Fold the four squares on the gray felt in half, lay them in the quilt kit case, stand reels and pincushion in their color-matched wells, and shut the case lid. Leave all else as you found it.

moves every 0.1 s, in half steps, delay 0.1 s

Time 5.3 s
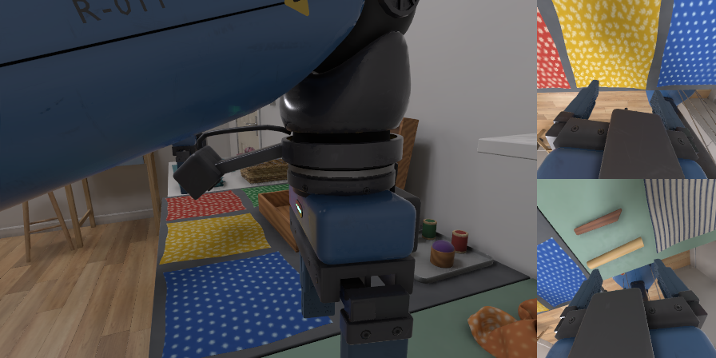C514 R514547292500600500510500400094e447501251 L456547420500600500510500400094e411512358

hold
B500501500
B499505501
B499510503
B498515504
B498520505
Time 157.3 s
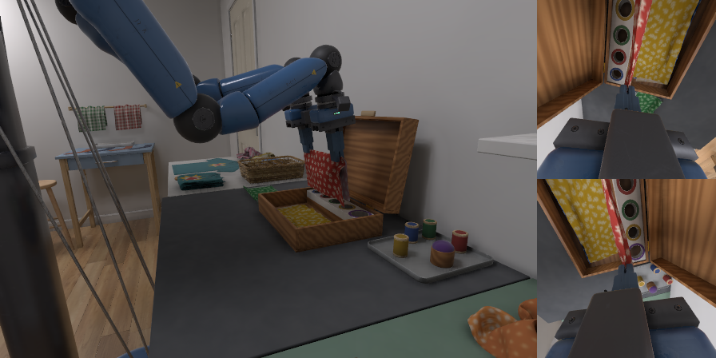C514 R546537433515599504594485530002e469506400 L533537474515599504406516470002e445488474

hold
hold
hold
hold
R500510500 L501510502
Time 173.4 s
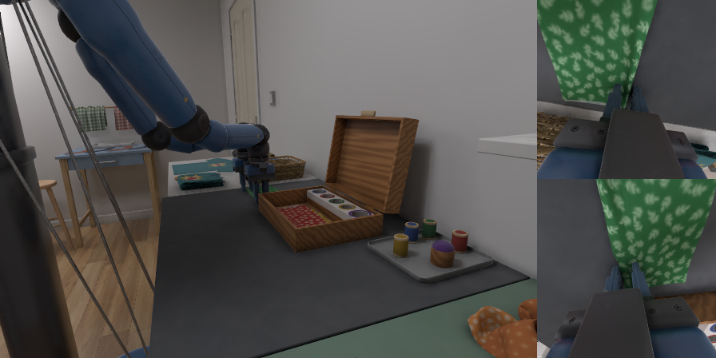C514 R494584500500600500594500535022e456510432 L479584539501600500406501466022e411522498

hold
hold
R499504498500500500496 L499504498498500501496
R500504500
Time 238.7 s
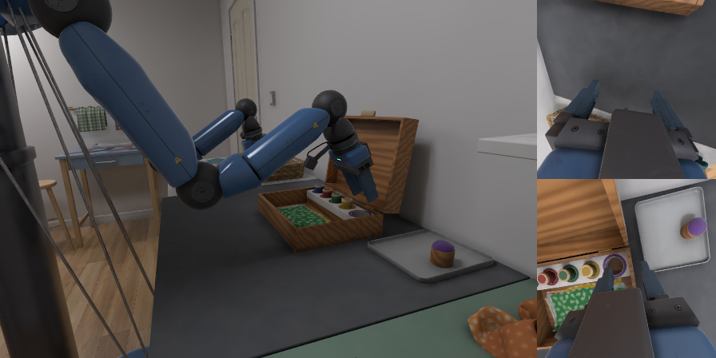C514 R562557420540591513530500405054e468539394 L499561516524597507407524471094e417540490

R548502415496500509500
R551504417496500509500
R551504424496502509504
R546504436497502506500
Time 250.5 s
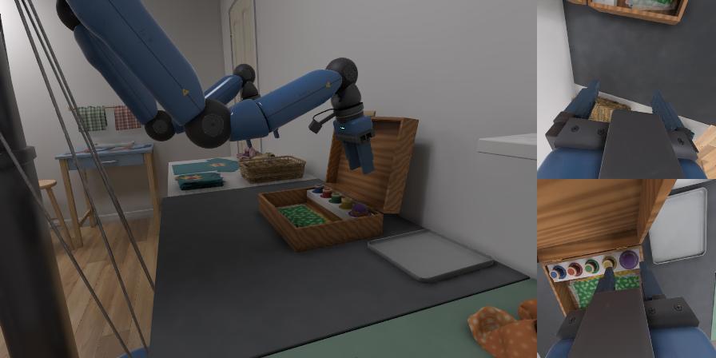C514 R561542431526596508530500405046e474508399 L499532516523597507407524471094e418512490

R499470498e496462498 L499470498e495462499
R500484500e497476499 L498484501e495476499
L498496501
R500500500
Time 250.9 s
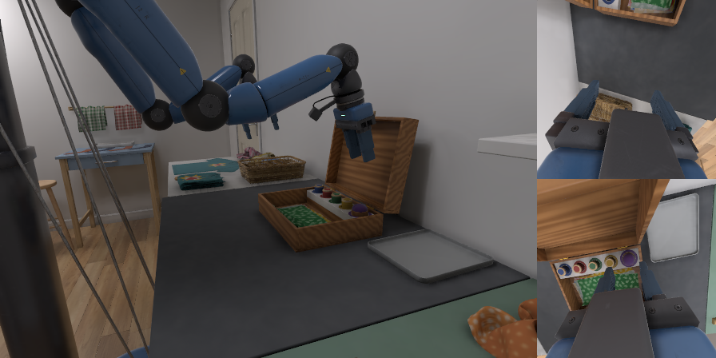C514 R561536431526596508530500405046e474500399 L499526516524597507407525471094e417505490

hold
hold
hold
R498480508500500500503
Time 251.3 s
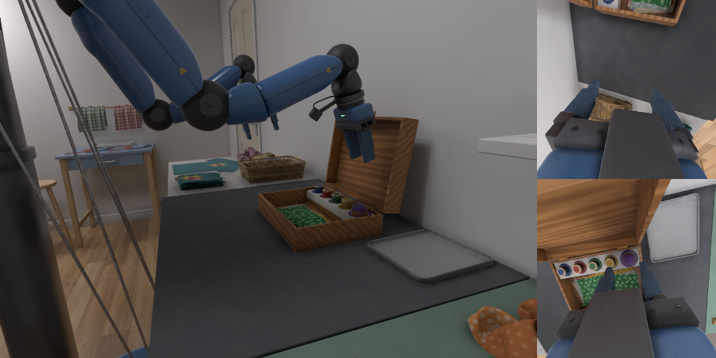C514 R561536431526596508530500405046e474500399 L499526516523597507407524471094e417505490

R495462519500500500507
R495452528
R495448531499500503511
R495442535
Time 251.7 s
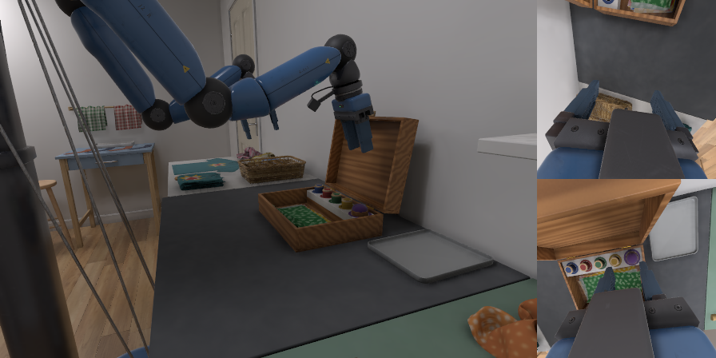C514 R560529434526596508530500405046e475499401 L499526516523597507407524471094e417505490

R496440537499500503504
R496442537
R498448536499498503506
R501452538499498503500
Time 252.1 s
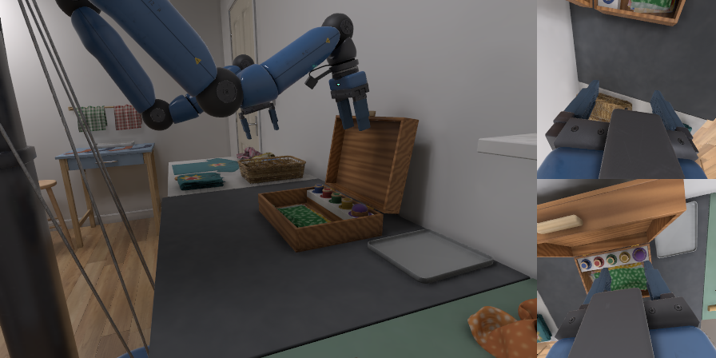C514 R560516442524597507530500405061e480493407 L499526516523597507407524471094e417505490

R508452542499500505507
R513456546499500505500
R518458547499500505507
R521468544497500506500
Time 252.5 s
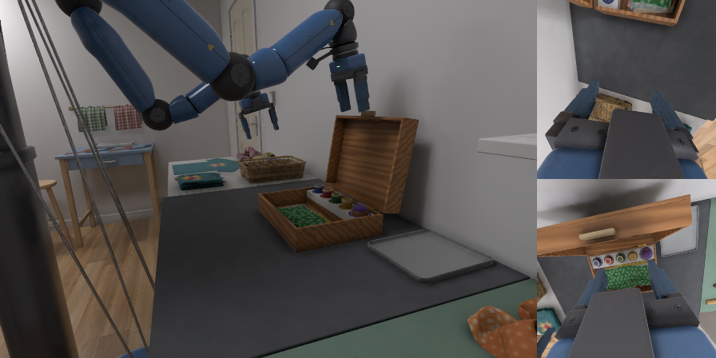C514 R561506452521598507531500405074e486485414 L498526516523597507407524471094e417505490

R524478537499500505500
R525490527500500504500
R525498520500500504500
R526502517499500503500
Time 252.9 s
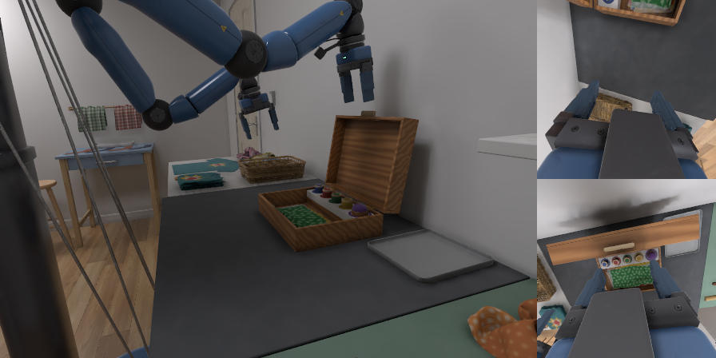C514 R567501460516599505530500405081e493473420 L499526516523597507407524471094e417505490

R528504516499500503500
R522504515
R518502511
R507500505500500500500
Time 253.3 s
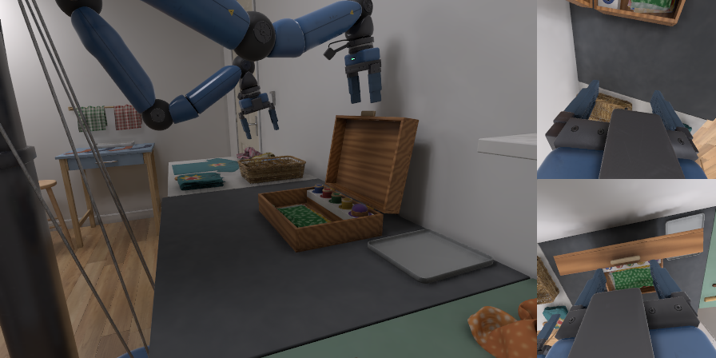C514 R572502464514599504530500405081e497464422 L499526516523597507407524471094e417505490

hold
R499500498
hold
R500500500500500500497
R500506500500500500497
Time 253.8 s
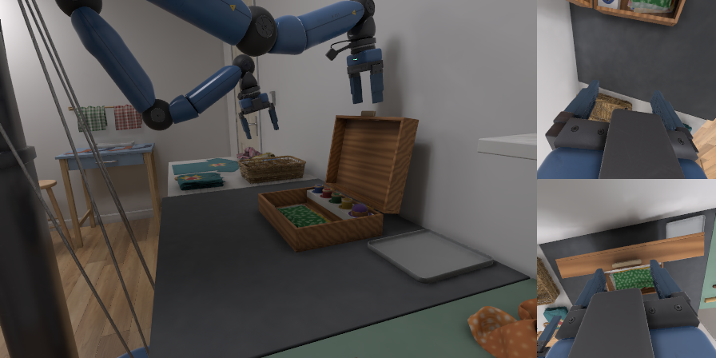C514 R573503464514599504530500405081e498463423 L498526516523597507407524471094e417505490

R501512502
R503516501
R502518499
R502518499
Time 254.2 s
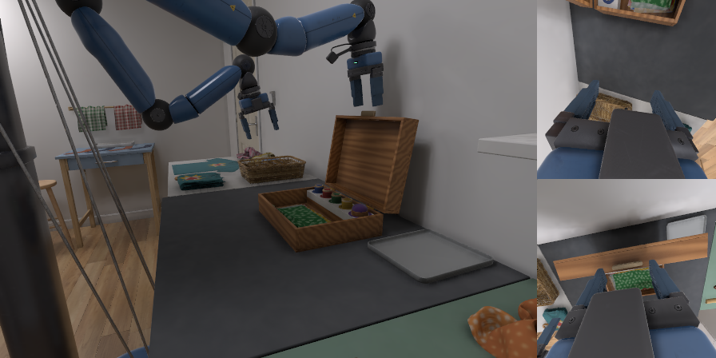C514 R574505465514599504531500405078e498463423 L499526516523597507407524471094e417505490

R502518499500500500497
R502514499
R502512499
R501506502
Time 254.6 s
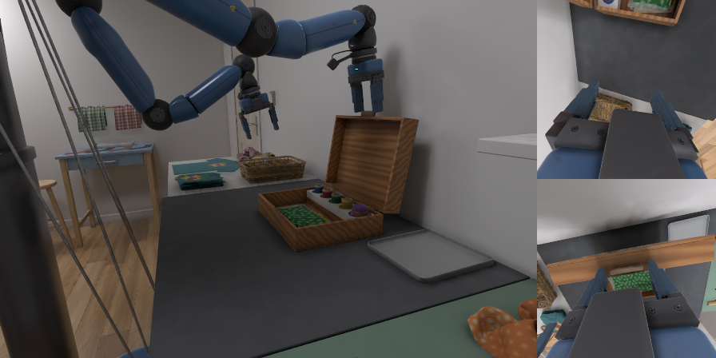C514 R574509464513599504530500405075e498463422 L499526516523597507407524471094e417505490

hold
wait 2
R499500498500500500495
hold
hold
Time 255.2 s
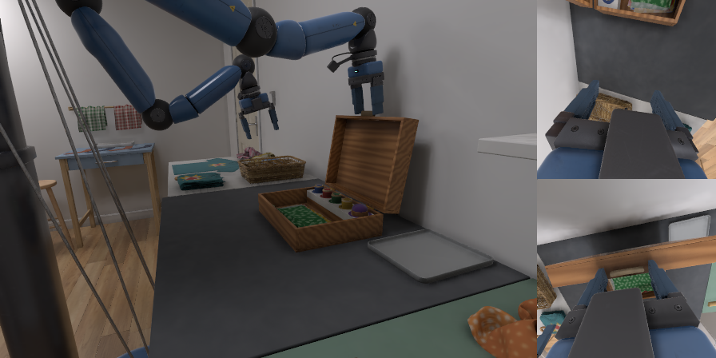C514 R574510464514599504531500405075e498463422 L499526516523597507407524471094e417505490

R500498500
R500498500500500500495
R500498500500500500495
R500500500500500500495
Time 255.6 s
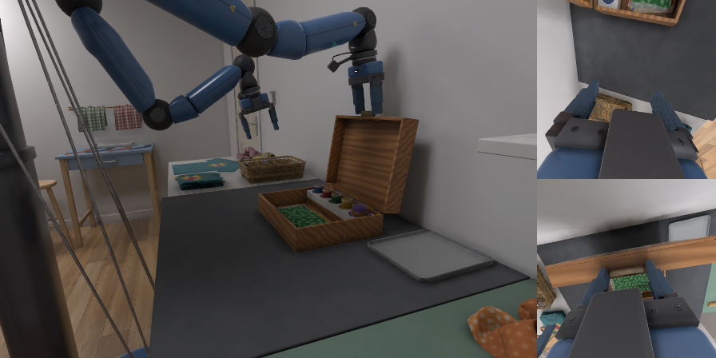C514 R575510464514599504530500405065e498463422 L499526516523597507407524471094e417505490

R500500500500500500495
R497498499500500500495
R499498498500500500495
hold
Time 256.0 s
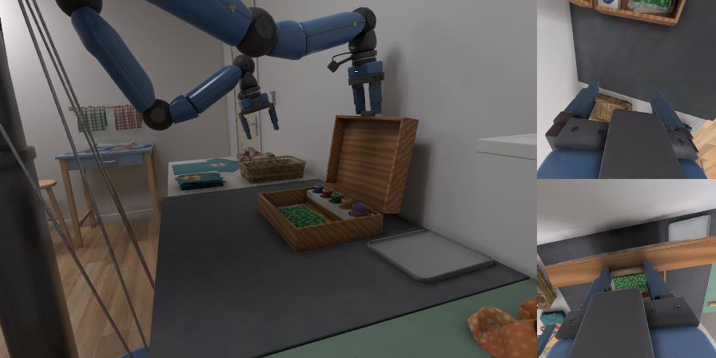C514 R574510465514599504531500405060e498463422 L499526516523597507407524471094e417505490

hold
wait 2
R489496497501500497500
R477494492503500494500
R469492490502500492500
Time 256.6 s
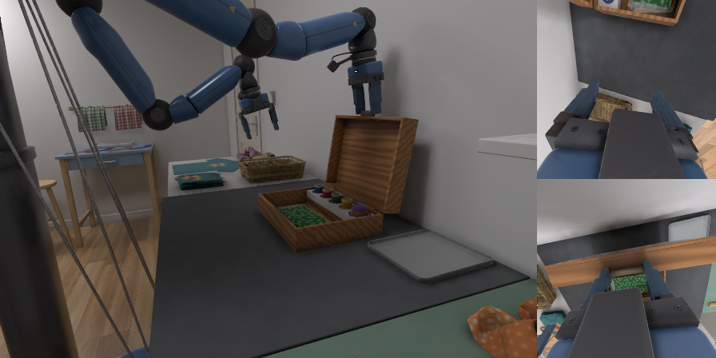C514 R574510464514599505531500405060e497465422 L499526516523597507407524471094e417505490

R465492488502500492500
R460494486502500492500
R457494486504500491500
R455496487504500491500
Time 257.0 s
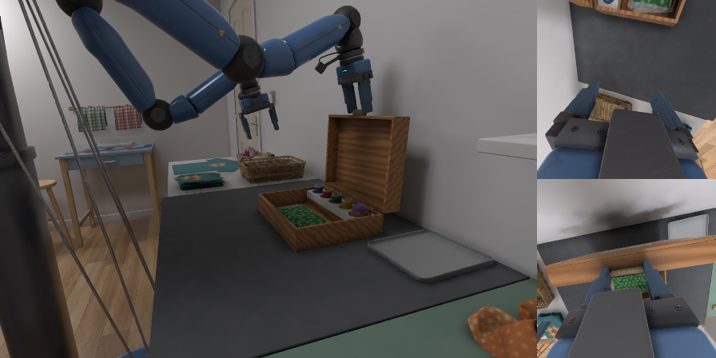C514 R567509462522597507530500405060e489478419 L499526516523597507407524471094e417505490

R455498487504500491500
R455500487504500491500
R457500486504500491500
R460502486504500491500
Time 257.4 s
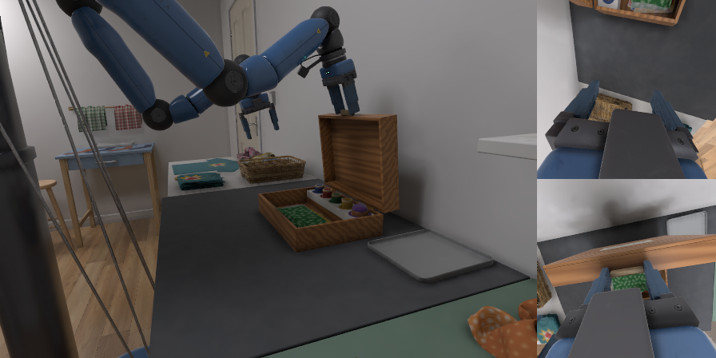C514 R557509459530595510530500405060e480490415 L499526516523597507407524471094e417505490

R463502489502500492500
R469504490503500494500
R474502492501500495500
R484500496
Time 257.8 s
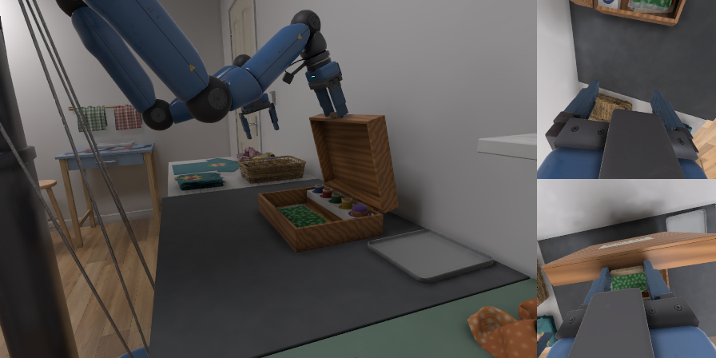C514 R550510456537592512530500405060e471497411 L499526516523597507407524471094e417505490

R495498499500500500500
R497498499
hold
R495498499
R488500495501500497500
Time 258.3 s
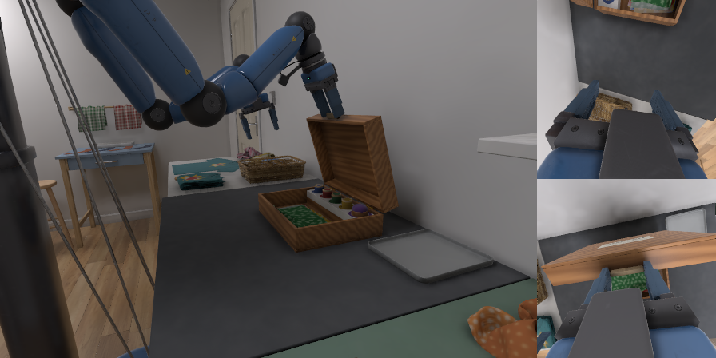C514 R548510456538592512530500405060e469499411 L499526516523597507407524471094e417505490

R478502494501500495500
R472506491503500494500
R469508490503500494500
R466510490502500492500
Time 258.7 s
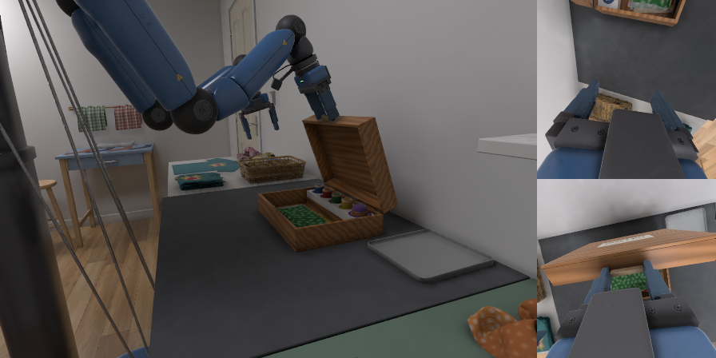C514 R543511454543589513530500405060e465502408 L499526516523597507407524471094e417505490

R463512489504500491500
R462514487504500491500
R461516488504500491500
R460518486503500489500
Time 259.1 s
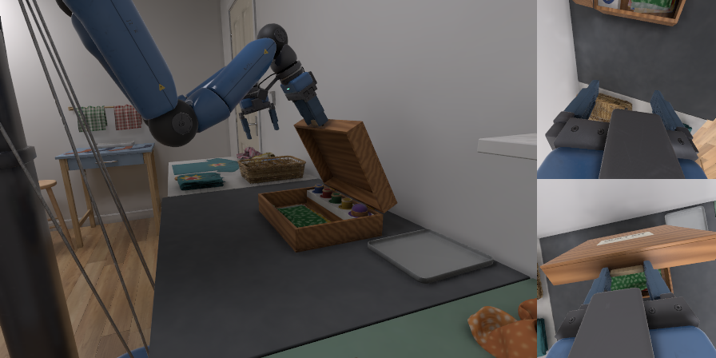C514 R536515452549586516530500405060e455508403 L499526516523597507407524471094e417505490

R458522487503500489500
R458526487505500488500
R460528486505500488500
R461530488505500488500
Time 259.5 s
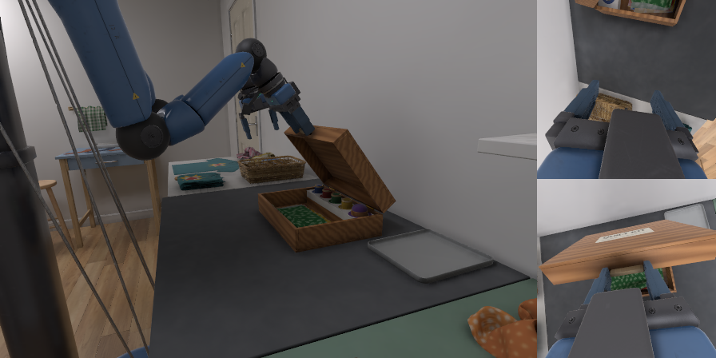C514 R527520449557580518530500405060e442513395 L499526516523597507407524471094e417505490

R462532487505500488500
R462534487505500488500
R463536489505500488500
R466536490505500488500
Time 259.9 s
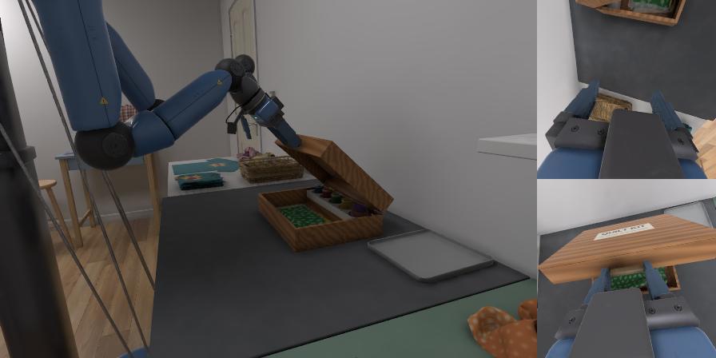C514 R519527447565573521530500405060e429515384 L499526516523597507407524471094e417505490

R469538490505500488500
R471538489505500488500
R472540491503500489500
R475538493503500489500
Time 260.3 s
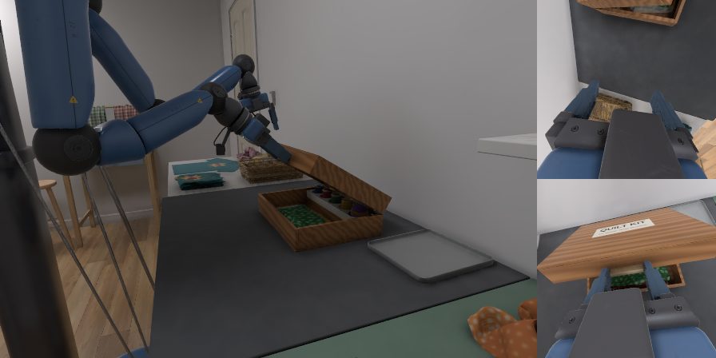C514 R512536445572566523530500405060e420515373 L498526516523597507407524471094e417505490

R478536494503500489500
R481536495504500491500
R483536494504500491500
R485532495502500492500
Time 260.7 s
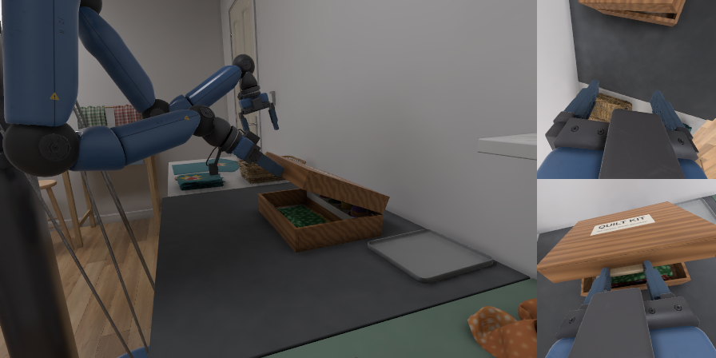C514 R508545443577559524530500405060e415513366 L498526516523597507407524471094e417505490

R488528495502500492500
R491526496503500494500
R491522496501500495500
R495512499
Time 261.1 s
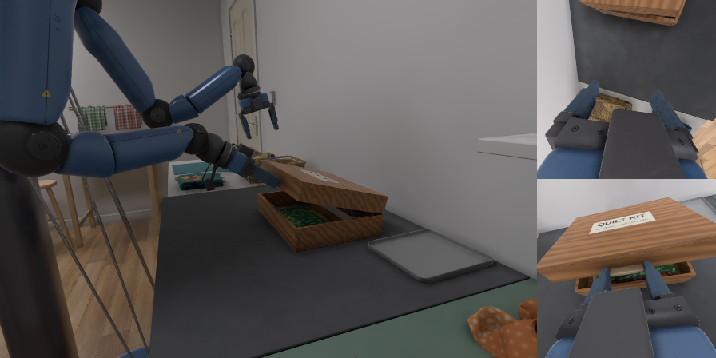C514 R505551442581553526530500405060e413512362 L498526516523597507407524471094e417505490

R497504499
hold
hold
R497504499502500499500
R496510498501500497500
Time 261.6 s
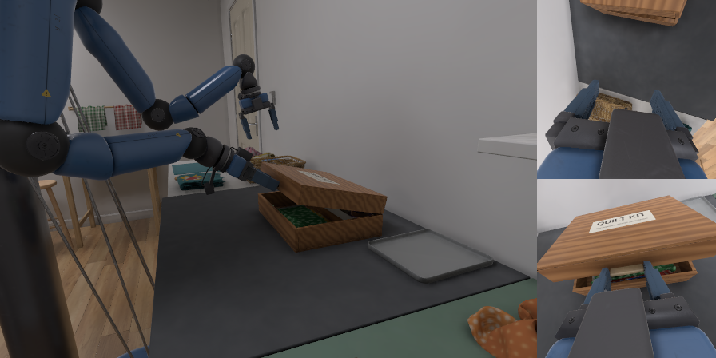C514 R505552442581553526530500405060e413512361 L499526516523597507407524471094e417505490

R495514499502500496500
R495518499502500496500
R495520499502500496500
R495522499501500495500
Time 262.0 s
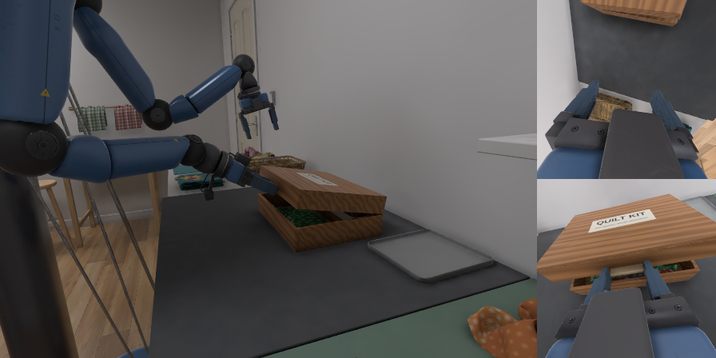C514 R504555442583550526530500405060e413512360 L498526516523597507407524471094e417505490

R496524498501500495500
R496524498501500495500
R496524498501500495500
R496522498501500495500
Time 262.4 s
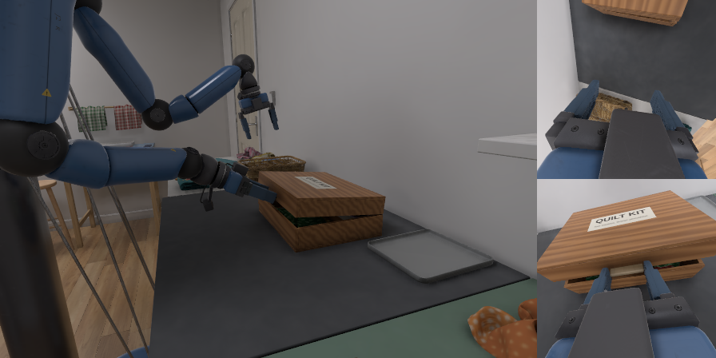C514 R503561442585545527530500405060e414512360 L498526516524597507407525471094e417505490

R497520499502500496500
R497520499501500497500
R497516499501500497500
R497514499501500497500
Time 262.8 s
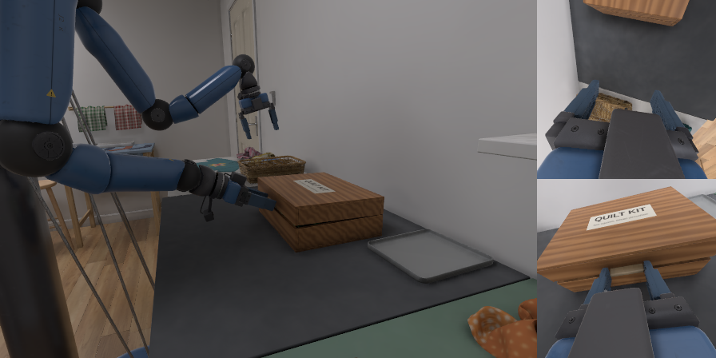C514 R503566442587541528530500405060e415512361 L499526516523597507407524471094e417505490

hold
R500502500500500500500
hold
hold
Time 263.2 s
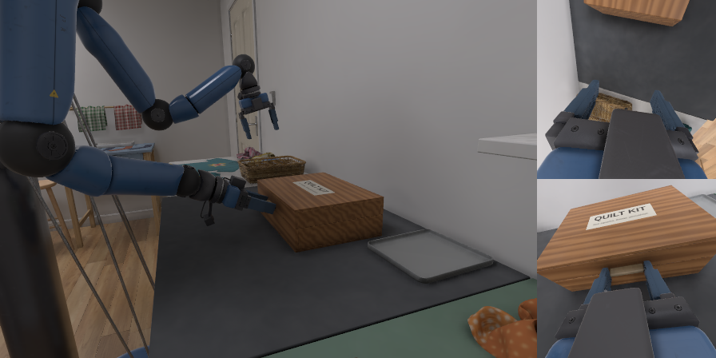C514 R502567442588540528530500405060e415512361 L499526516524597507407525471094e417505490

R499502498500500500520
hold
hold
hold
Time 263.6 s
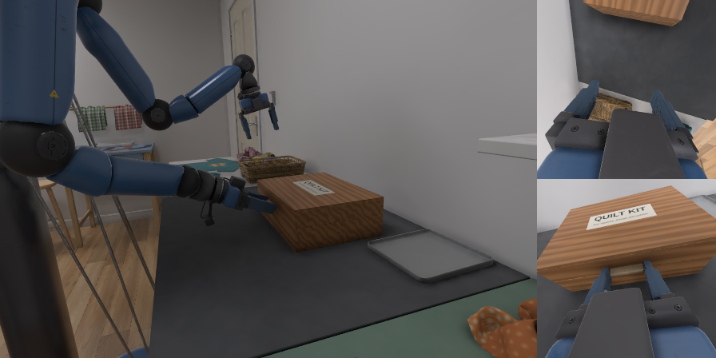C514 R502567442588539528530500405060e415512361 L499526516523597507407524471094e417505490

hold
hold
hold
hold
R492494498499500503500
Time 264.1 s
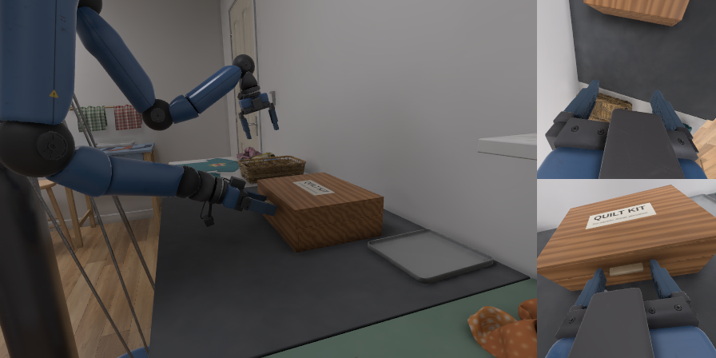C514 R502568441588539528530500405080e415512361 L498526516523597507407524471094e417505490

R484490496499500505500
R480486493497500506500
R477482492498500508500
R477480492498500508500
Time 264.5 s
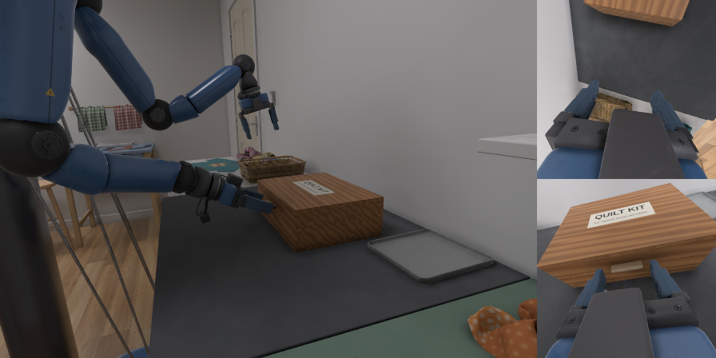C514 R499566440586543527530500405080e415511358 L499526516523597507407524471094e417505490

R477480492496500509500
R480476489495500512500
R480468486496500514500
R484462479495500515500
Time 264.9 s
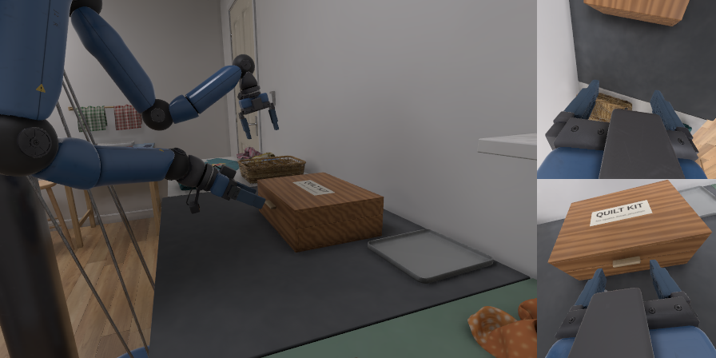C514 R494561439582550526530500405080e414510353 L499526516523597507407524471094e417505490

R485458474494500517500
R486456471493500520500
R487454470493500520500
R490456471495500519500
